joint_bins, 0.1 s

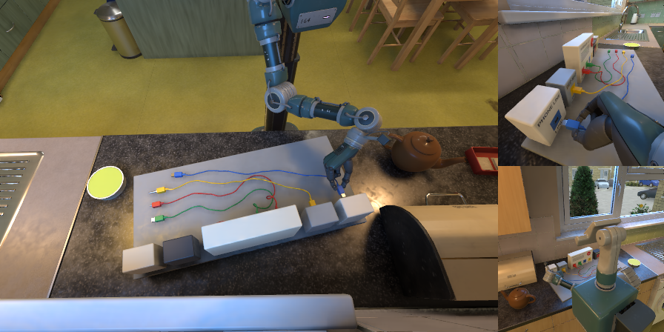R joints 34 -3 -37 82 -33 -103 128, 635 -50 63, 62 1 -78, -1 -100 -2, 5, tips 15 32 124, 17 58 126, 7 45 62, -10 43 56, -22 42 51. Torso joints 801. Base. Camera 850 -387 769, -45 9 -89, 23 97 -3

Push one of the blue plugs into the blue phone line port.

131 129 126 125 132 129 130 0 128 128 128 128 128 128 128 128 128 128 128 128 128 128 128 127 128 128 128
